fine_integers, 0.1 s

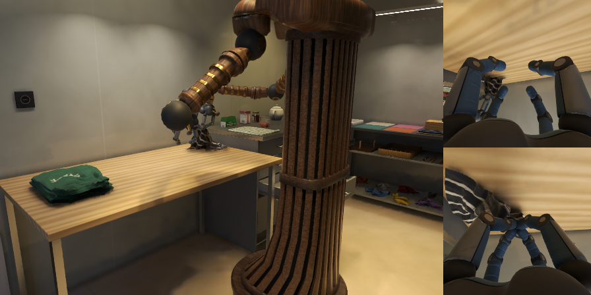R 808 -139 978, 30 7 -95, 66 70 27, 6, tips 0 -14 172, 12 -1 172, 1 11 172, -12 -2 172. L 555 225 994, 51 -28 -81, -17 89 -41, 72, tips 0 46 179, 46 0 179, 0 -46 179, -46 0 179. Base. Camera -762 1294 1319, 68 -70 -22, -72 -69 0
80811,-13864,97804,10978,26527,2706,563,0,-1416,17227,1186,-148,17177,119,1106,17205,-1235,-162,17224,55502,22539,99427,-3716,25761,-5055,7202,0,4583,17892,4557,-10,17884,13,-4579,17865,-4575,-38,17893,0,0,0

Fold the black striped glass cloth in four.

79452,-12338,101271,10746,25899,3453,0,0,343,16008,-1600,-34,15026,-47,-1732,14987,1722,-26,14925,55140,23102,99120,-2644,25307,-5872,7216,0,4527,17890,4504,-10,17876,13,-4549,17858,-4549,-37,17886,5,3,2
